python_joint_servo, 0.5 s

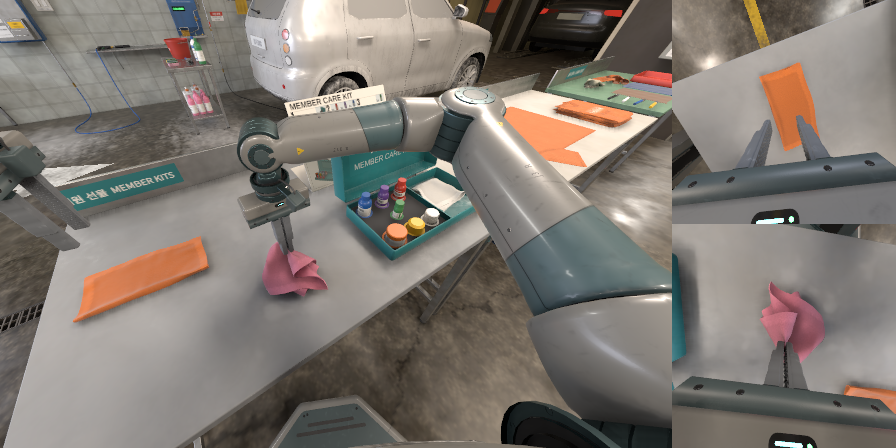R joints 99 8 -92 105 -82 87 -110, 494 69 924, 0 0 -100, -44 90 0, 3. L joints 121 73 -101 113 106 -103 -33, 479 448 1041, 0 0 -100, 96 26 0, 46. Torso joints 622. Base. Head -7 45. Camera 136 -7 1350, 70 -9 -71, -12 -99 0
right.servo_j([1.720, 0.147, -1.613, 1.832, -1.435, 1.514, -1.916])
right.gripper.move(0.003)
left.servo_j([2.111, 1.266, -1.757, 1.978, 1.844, -1.805, -0.574])
left.gripper.move(0.046)
torso.move(0.622)
base.move(0.000, 0.000, 0.000)
head.move(-0.120, 0.781)

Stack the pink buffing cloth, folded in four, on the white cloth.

right.servo_j([1.710, 0.150, -1.621, 1.821, -1.449, 1.508, -1.931])
right.gripper.move(0.004)
